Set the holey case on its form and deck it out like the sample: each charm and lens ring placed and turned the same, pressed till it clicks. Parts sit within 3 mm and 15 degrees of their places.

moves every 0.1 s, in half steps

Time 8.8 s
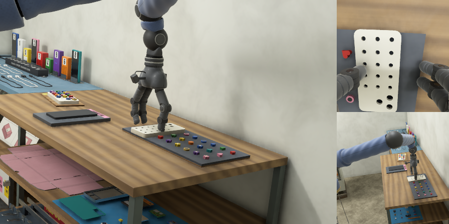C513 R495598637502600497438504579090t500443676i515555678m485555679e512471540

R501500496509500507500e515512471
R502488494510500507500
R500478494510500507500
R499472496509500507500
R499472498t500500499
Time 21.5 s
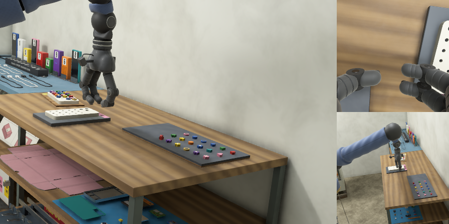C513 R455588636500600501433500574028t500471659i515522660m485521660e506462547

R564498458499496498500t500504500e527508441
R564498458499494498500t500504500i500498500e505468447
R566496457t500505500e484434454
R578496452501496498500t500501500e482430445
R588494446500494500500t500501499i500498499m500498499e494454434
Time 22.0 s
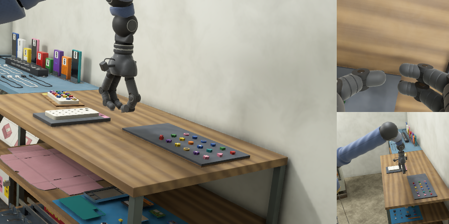C513 R473588625500600500430500571018t500478659i515519660m485519660e507453531

R596496440500492500500t500500499i500499500m500499500e504476428
R599498437500492500500t500502499i500498499e503480432
R597496438500494500500t500504499i500497499m500498499
R597496438499494498500t500502501i500501500m500501500
R596498440499494498500
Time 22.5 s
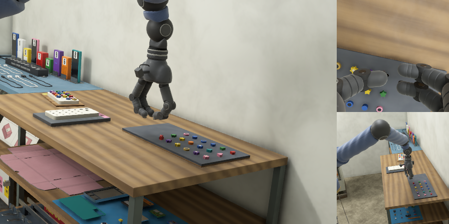C513 R499588609499600500425499567014t500480658i515516659m485517659e506446512

R594500440500494500500
R592504441500494500500
R584508447501494498500
R564516458
R544524471499498498500
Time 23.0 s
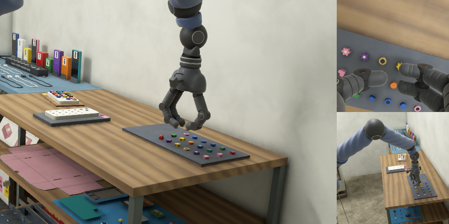C513 R521590595499600500422499563016t500480659i515518660m485518660e505443502

R523524484
R510522493
R501512496
hold
hold
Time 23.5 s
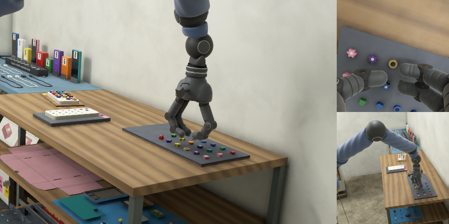C513 R524596593500600500422500562016t500480659i515518660m485518660e506445503

hold
hold
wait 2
R498496499
hold
hold
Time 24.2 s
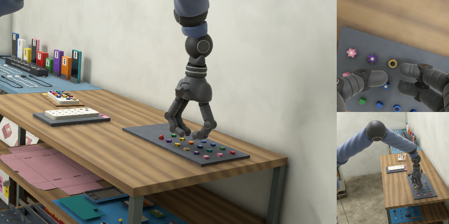C513 R524595593500600500422500562016t500480659i515518660m485518660e506445503

hold
R499504498
R497512497500498500500
R496522499e508516515
R498528499e510520517
R498526499
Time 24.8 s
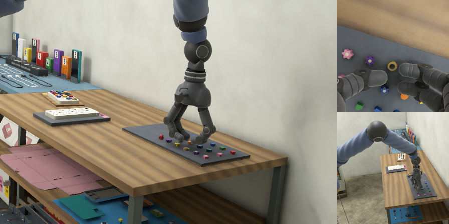C513 R524599593500600500421500562016t500480659i515518660m485518660e507447505

R497518497
R497510497
R499504498
hold
hold
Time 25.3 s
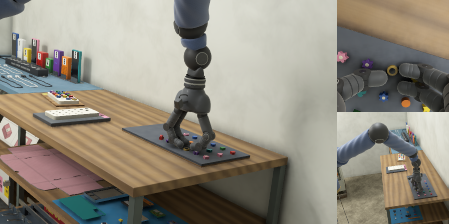C513 R524604593500600500421500562016t500480659i515518660m485518660e508449506

hold
Rt500505500i500495500m500496500
hold
Rm500496500
Rt500499499i500500501m500496500
Rt500499499m500496500
